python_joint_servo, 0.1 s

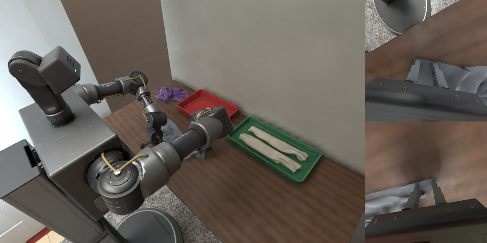R joints 85 2 -128 74 -52 4 -5, 537 -88 837, 0 0 -100, -17 -98 1, 30. L joints 78 7 -119 110 -65 -22 151, 361 80 838, 0 -1 -100, 64 77 0, 30. Torso joints 832. Base. Camera 44 -563 1755, 45 57 -68, 72 -68 -9
right.servo_j([1.478, 0.041, -2.230, 1.298, -0.912, 0.078, -0.081])
right.gripper.move(0.030)
left.servo_j([1.353, 0.126, -2.078, 1.919, -1.127, -0.384, 2.644])
left.gripper.move(0.030)
torso.move(0.832)
base.move(0.000, 0.000, 0.000)

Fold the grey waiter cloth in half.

right.servo_j([1.474, 0.040, -2.232, 1.292, -0.910, 0.078, -0.083])
left.servo_j([1.349, 0.127, -2.079, 1.913, -1.124, -0.386, 2.638])
